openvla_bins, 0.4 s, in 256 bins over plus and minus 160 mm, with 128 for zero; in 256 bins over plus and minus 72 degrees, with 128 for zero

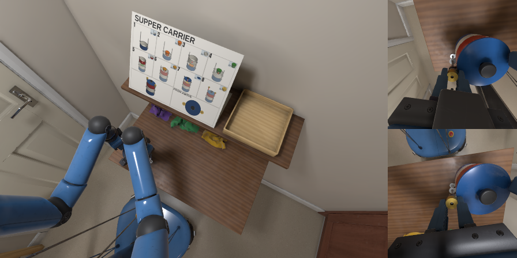R -223 117 882, -2 40 91, -90 -40 16, 23. L -350 76 898, -2 39 92, 67 69 -28, 22. Base. Camera 1037, 2 -40 -92

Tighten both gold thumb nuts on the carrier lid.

128 128 128 128 128 128 0 128 128 128 128 141 157 32 128 128 128
